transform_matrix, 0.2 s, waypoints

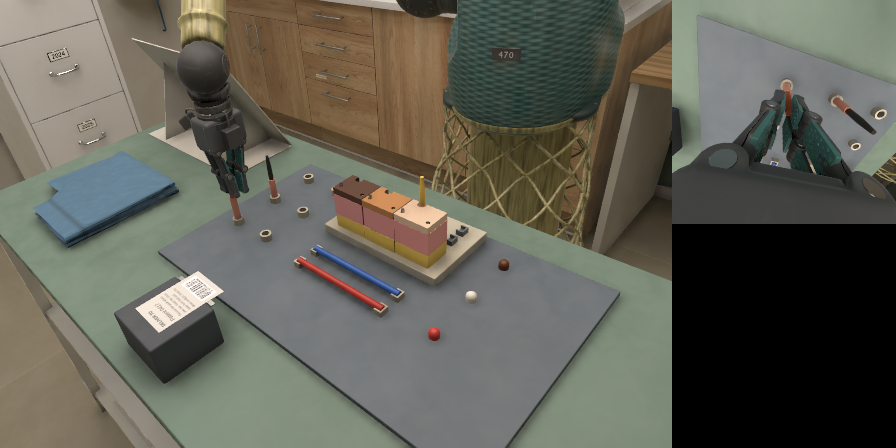R 680 -404 111, 0 1 -100, -96 30 1, 9. Base. Camera 1342 215 618, -70 -42 -58, -45 89 -10
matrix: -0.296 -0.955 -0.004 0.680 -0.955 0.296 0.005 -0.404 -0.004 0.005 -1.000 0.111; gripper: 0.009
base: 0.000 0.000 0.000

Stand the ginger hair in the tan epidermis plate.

matrix: -0.299 -0.954 -0.002 0.678 -0.954 0.299 0.009 -0.392 -0.008 0.004 -1.000 0.135; gripper: 0.000
base: 0.000 0.000 0.001
